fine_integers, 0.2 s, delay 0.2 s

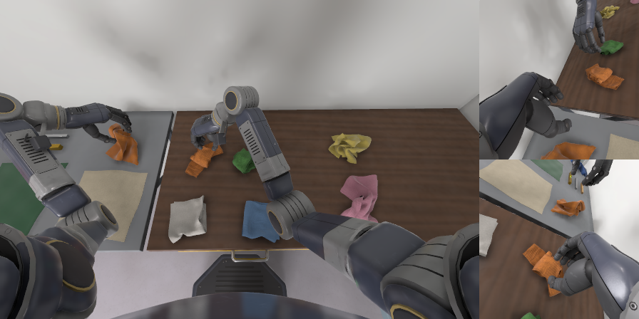R 494 110 938, 0 -1 -100, 23 97 -1, 30, tips 15 24 125, 21 69 125, 4 69 125, -12 70 122, -27 71 110. L 495 372 1002, 15 -19 -97, -61 75 -25, 40, tips 15 -19 125, 21 -74 126, 4 -75 125, -12 -75 122, -28 -77 109. Base. Head 0 57. Camera 104 2 1471, 54 0 -84, 0 -100 0
49410,11001,93837,3643,31199,-98,2977,1496,2433,12458,2107,6932,12504,364,6886,12524,-1246,6950,12154,-2714,7134,10965,49530,37203,100164,-10127,28699,-3607,3971,1520,-1947,12478,2061,-7377,12583,377,-7459,12543,-1217,-7534,12185,-2790,-7708,10931,0,0,0,-9,10012

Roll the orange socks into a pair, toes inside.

48870,11969,93538,7701,30402,-13,3020,1511,2386,12457,2104,6939,12502,367,6894,12520,-1243,6957,12151,-2709,7153,10966,49533,37210,100159,-10127,28697,-3602,3934,1532,-1948,12483,2061,-7396,12586,380,-7454,12510,-1221,-7608,12179,-2783,-7760,10932,-1,-3,0,-11,10010
